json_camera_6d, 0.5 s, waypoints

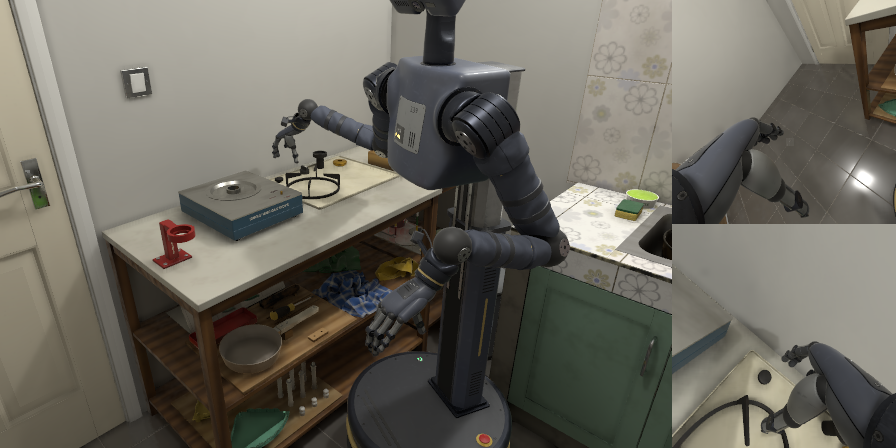R -190 -255 1917, 0 90 45, -78 -28 56, 88, tips 15 -5 125, 24 98 125, 6 98 125, -10 40 66, -21 39 60. L 124 229 1030, 2 90 44, 93 -17 32, 96, tips 15 12 123, 21 -106 124, 4 -106 125, -13 -107 122, -28 -104 102. Base. Camera 729, -2 -90 -44
{"right": {"position": [-0.190, -0.255, 1.917], "rotation": [-0.626, 0.347, -0.699, -0.780, -0.279, 0.560], "gripper": 0.088, "thumb": [0.015, -0.005, 0.125], "index": [0.024, 0.098, 0.125], "middle": [0.006, 0.098, 0.125], "ring": [-0.010, 0.040, 0.066], "little": [-0.021, 0.039, 0.060]}, "left": {"position": [0.124, 0.229, 1.030], "rotation": [-0.361, -0.406, 0.840, 0.932, -0.174, 0.317], "gripper": 0.096, "thumb": [0.015, 0.012, 0.123], "index": [0.021, -0.106, 0.124], "middle": [0.004, -0.106, 0.125], "ring": [-0.013, -0.107, 0.122], "little": [-0.028, -0.104, 0.102]}, "base": [0.000, 0.000, 0.000]}

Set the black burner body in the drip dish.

{"right": {"position": [-0.078, -0.326, 2.071], "rotation": [-0.627, 0.349, -0.696, -0.779, -0.280, 0.561], "gripper": 0.088, "thumb": [0.015, -0.005, 0.125], "index": [0.024, 0.097, 0.125], "middle": [0.006, 0.098, 0.125], "ring": [-0.010, 0.040, 0.066], "little": [-0.021, 0.039, 0.059]}, "left": {"position": [0.124, 0.229, 1.030], "rotation": [-0.361, -0.405, 0.840, 0.932, -0.174, 0.317], "gripper": 0.096, "thumb": [0.015, 0.012, 0.123], "index": [0.021, -0.106, 0.124], "middle": [0.004, -0.106, 0.125], "ring": [-0.013, -0.107, 0.122], "little": [-0.028, -0.104, 0.102]}, "base": [0.000, 0.000, 0.000]}
